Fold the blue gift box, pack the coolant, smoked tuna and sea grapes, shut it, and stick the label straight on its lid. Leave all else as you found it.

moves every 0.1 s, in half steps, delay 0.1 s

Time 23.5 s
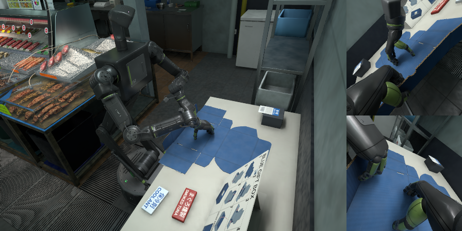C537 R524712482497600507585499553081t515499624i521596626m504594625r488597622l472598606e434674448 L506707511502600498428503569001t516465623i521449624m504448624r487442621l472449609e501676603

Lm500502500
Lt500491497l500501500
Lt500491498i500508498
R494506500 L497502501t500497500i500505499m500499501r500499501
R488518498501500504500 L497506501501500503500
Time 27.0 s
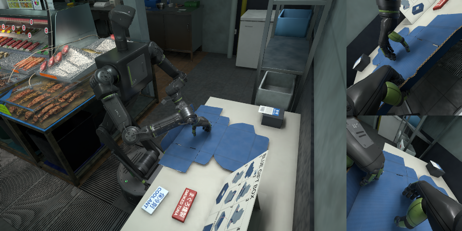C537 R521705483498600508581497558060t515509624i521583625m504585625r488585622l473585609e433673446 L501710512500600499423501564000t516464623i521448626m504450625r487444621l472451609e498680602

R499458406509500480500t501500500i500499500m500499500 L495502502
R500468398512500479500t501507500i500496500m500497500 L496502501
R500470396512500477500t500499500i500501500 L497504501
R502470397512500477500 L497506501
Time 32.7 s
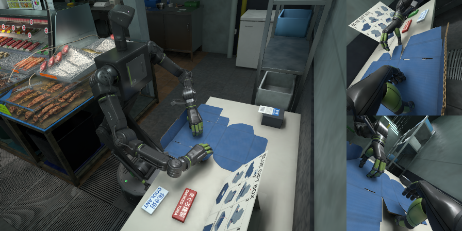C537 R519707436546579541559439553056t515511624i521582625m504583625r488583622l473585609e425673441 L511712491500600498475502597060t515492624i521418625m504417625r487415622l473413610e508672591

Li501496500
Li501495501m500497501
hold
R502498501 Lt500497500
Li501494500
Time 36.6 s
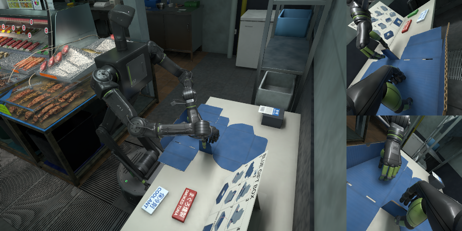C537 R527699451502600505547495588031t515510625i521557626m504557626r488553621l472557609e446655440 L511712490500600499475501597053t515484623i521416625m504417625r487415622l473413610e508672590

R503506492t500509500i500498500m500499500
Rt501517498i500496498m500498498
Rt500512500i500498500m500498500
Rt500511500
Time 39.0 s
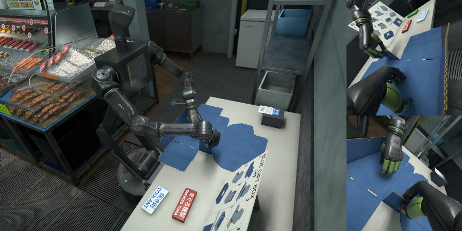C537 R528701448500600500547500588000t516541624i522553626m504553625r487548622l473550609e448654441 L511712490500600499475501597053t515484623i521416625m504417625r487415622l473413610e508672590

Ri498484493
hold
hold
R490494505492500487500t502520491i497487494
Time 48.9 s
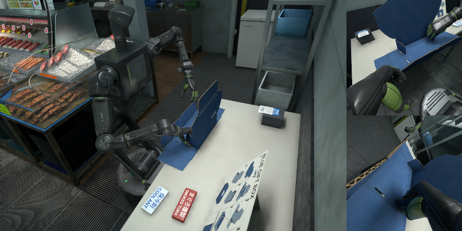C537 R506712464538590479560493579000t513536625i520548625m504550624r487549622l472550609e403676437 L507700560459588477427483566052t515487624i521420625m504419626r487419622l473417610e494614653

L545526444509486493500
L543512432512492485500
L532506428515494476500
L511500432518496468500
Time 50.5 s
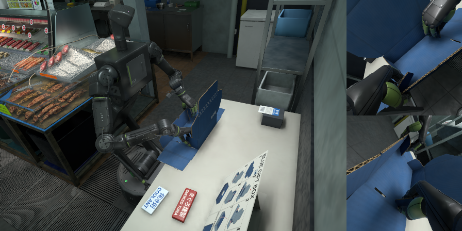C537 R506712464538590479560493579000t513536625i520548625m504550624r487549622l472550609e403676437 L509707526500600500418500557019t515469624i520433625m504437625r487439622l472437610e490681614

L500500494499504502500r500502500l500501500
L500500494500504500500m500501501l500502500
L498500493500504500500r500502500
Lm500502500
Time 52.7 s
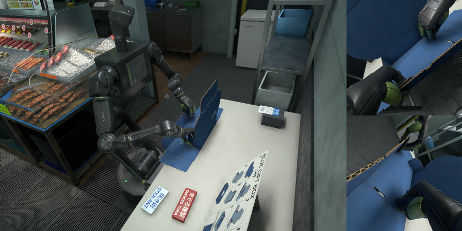C537 R508712463540590482554493584000t515537625i521549625m504550624r487548622l473549609e406674436 L506707523500600500416501554006t515462623i521440624m504443625r487446622l472443610e488683610

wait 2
Lt501494498i500504499
Lt500498500i500501500m500501500
Lt500501500i500499500m500499500r500499500l500498500
Lt500502500i500498500m500497500r500497500l500497500
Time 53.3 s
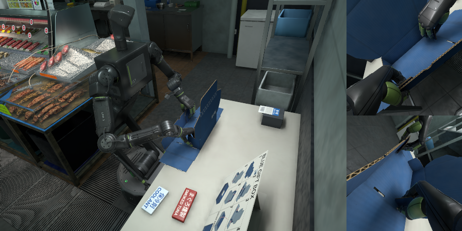C537 R508712463540590482554493584000t515537625i521549625m504550624r488548622l472549609e406674436 L506707523500600500416501554007t515463623i521439625m504443625r487446622l472444610e488683610

hold
hold
hold
hold
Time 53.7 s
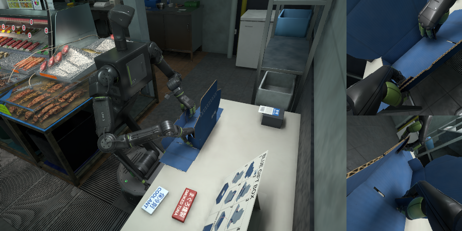C537 R508712463540590482554493584000t515537625i521549625m504550624r488548622l472549609e406674436 L506707523500600500416500554011t515465623i521437625m504440625r487443622l472441610e488683610

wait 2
L510500501500504500500t500508500i500493500m500491500r500490500l500490500
L520500505500510500500t500519501i500479500m500481500r500478500l500479500
L525500513502510501500t500520501i500476499m500484500r500480500
L524500521499510502500i500479498m500489500r500486500l501487499
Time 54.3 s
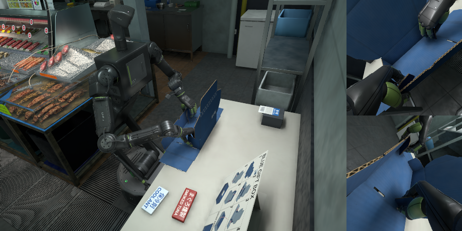C537 R508712463540590482554493584000t515537625i521549625m504550624r487548622l472549609e406674436 L508707524501600500418501557026t515472623i521430625m504432625r487434622l472432610e489682611

L525498530499512502500i500496500l501495499
L525500536500518500500t500502500i500504501
L531500545500526500500e519440572
L535498551499532504500i500504501
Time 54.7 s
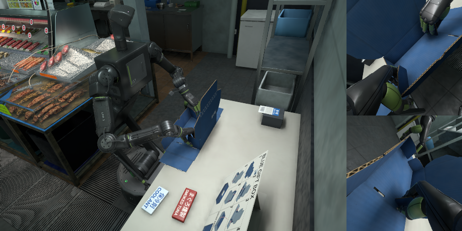C537 R508712463540590482554493584000t515537625i521549625m504550624r488548622l472549609e406674436 L513707530500600500424500565053t515486624i521414625m504421625r487420622l473419609e492675621

L535496546496534505500i500504500
L529496538495536507500
L525496530495536507500
L523494525495536507500
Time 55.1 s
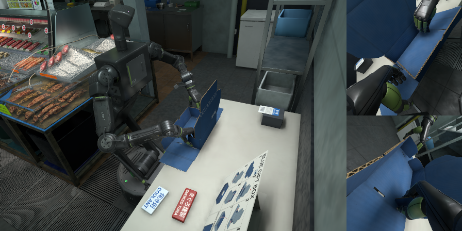C537 R508712463540590482554493584000t515536625i521549625m504550624r488548622l472549609e406674436 L520706540497600499443499582050t515486624i521420625m504421625r487420622l473418609e496659636

L521496524495536509500
L520496526495536509500
L520496526494536506500
L519496526490538505500
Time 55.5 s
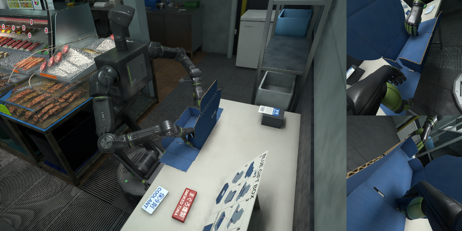C537 R508712463540590482554493584000t515536625i521549625m504550624r488548622l472549609e406674436 L524705546491600497468500595050t515486624i521420625m504421625r487420622l473418609e499648642

L519496526488538504500
L519494526487536502500
L517496529484534498500
L515498529482534498500
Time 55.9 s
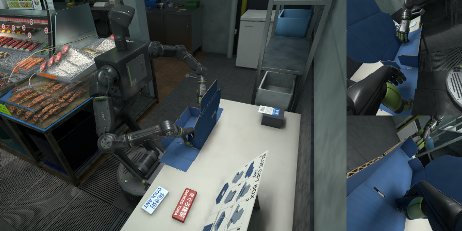C537 R508712463540590482554493584000t515536625i521549625m504550624r488548622l472549609e406674436 L529705552488599492494507600050t515486624i521420625m504421625r487420622l473418609e499644643

L515498529482534498500
L515498529480532497500
L515498531478532496500
L515498529476530496500
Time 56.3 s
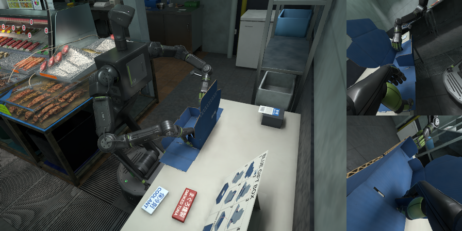C537 R508712463540590482554493584000t515536625i521549625m504550624r488548622l472549609e406674436 L532704559486597481519521596050t515486624i521420625m504421625r487420622l473418609e498646643

L515500529476530496500
L513500528479528495500
L509500516487518495500
L503500503496506499500
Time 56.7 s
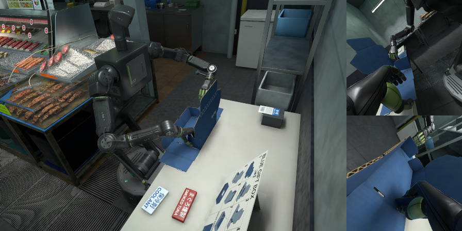C537 R508712463540590482554493584000t515536625i521549625m504550624r488548622l472549609e406674436 L535704565484593467540536584050t515486624i521420625m504421625r487420622l473418609e498650641

hold
hold
L501532503494500504500
L501562503487500508500
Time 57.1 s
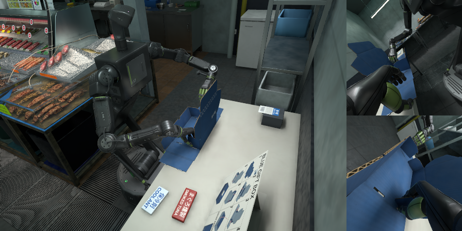C537 R508712463540590482554493584000t515536625i521549625m504550624r488548622l472549609e406674436 L535704566483593466542538582050t515486624i521420625m504421625r487420622l473418609e498651640

L492558487487500508500
L487530470492500504500
L485502463
L486476461
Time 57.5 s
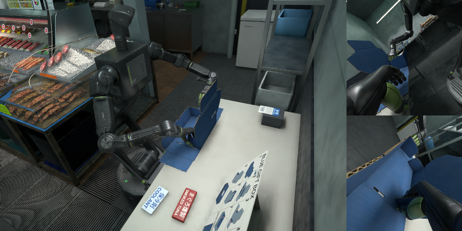C537 R508712463540590482554493584000t515536625i521549625m504550624r488548622l472549609e406674436 L534715563479588458540547578050t515486624i521420625m504421625r487420622l473418609e497659635

L490440469505500498500e508470520
L494412475508500496500e512452527
L490402467508500496500e514454520
L486404455508500496500
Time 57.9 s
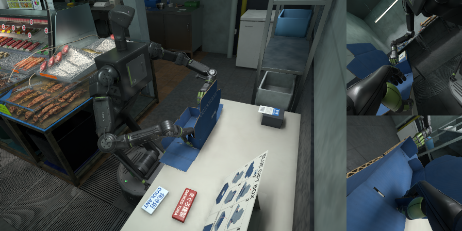C537 R508712463540590482555493584000t515536625i521549625m504550624r488548622l472549609e406674436 L531703557480590461541544580051t515487624i521420625m504421625r487420622l473418609e498654638

L478412441508500496500
L473422431510500497500t499498500
L468436421510500497500
L465450413508500496500t499499500i500505500m500504500r500505500l500506500
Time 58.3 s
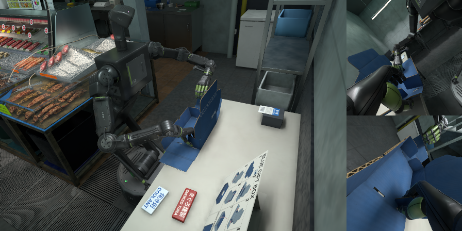C537 R508712463540590482554493584000t515536625i521549625m504550624r488548622l472549609e406674436 L527684546483593467543537582051t516487624i521420625m504421625r487420622l473418609e503649638

L463464413505500498500
L469478425504500499500m500504500r500505500
L500496489495500502500i500504500m500504500r500504500l500503500
L535514557485498507500t500494500i500501500m501500500r500504500l500503500e471488545
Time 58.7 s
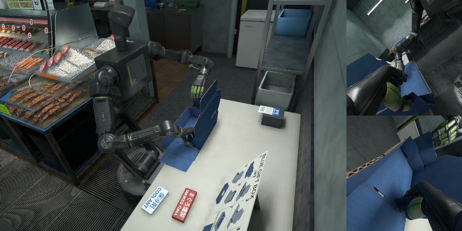C537 R508712463540590482554493584000t515536625i521549625m504550624r488548622l472549609e406674436 L519676528485595471543532584047t515487624i521425625m504425625r487424622l473424609e509652627

L551530590480498510500t500487499i500504500m500501500
L551538590480500510500t501480497i500507499m500502499
L548540587482500509500t501482497m500503499
L549538585485500507500t501484496i500510498m500507499r500504500l500504500
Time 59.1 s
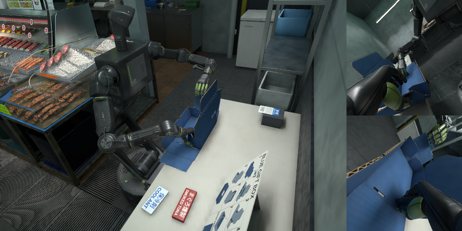C537 R508712463540590481554493584000t515536625i521549625m504550624r488548622l472549609e406674436 L528681543480589459540545579034t515477623i521429625m504427625r487428622l473427609e503650636

L550532586487502508500t499508502i500496501m500500501r500499500l500499500
L552532586487502506500e500508494
L547542578487500506500e507512486
L540558567490500505500
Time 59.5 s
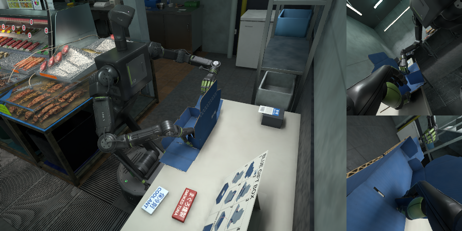C537 R508712463540590482554493584000t515536625i521549625m504550624r488548622l472549609e406674436 L538689562475583450538556574028t515473623i521431625m504429625r487429622l472427609e500652638

L527580543494500504500
L514592520
L504560501500502500500
L501520498
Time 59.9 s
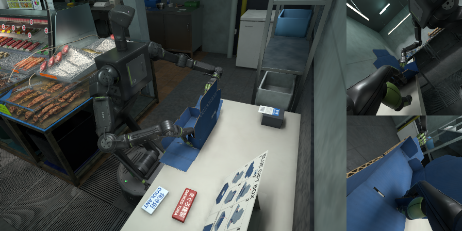C537 R508712463540590482554493584000t515536625i521549625m504550624r488548622l472549609e406674436 L545704573472579445535562570034t515478624i521429625m504428625r487427622l472426609e502659630

hold
L499500497
L496498492t500506500i500494500m500494500r500494500l500494500
L485496469t500518500i500482500m500482500r500483500l500483499
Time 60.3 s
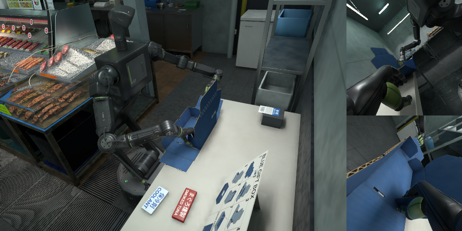C537 R508712463540590482554493584000t515536625i521549625m504550624r488548622l472549609e406674436 L544707573472579445536562570035t515478624i521429625m504428625r487427622l472426609e503660628

L471492443r500485500
L466478433r500489499l500489499
L468464436e490492518
L468458440e494488517
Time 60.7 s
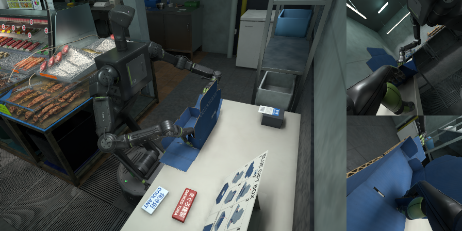C537 R508712463540590482554493584000t515536625i521549625m504550624r488548622l472549609e406674436 L539705563472579445536561570068t515494624i521411625m504411625r487412622l472409608e500661631

L466456439499500502500e495492513
L466456439
L469460438
L467464437500500500500
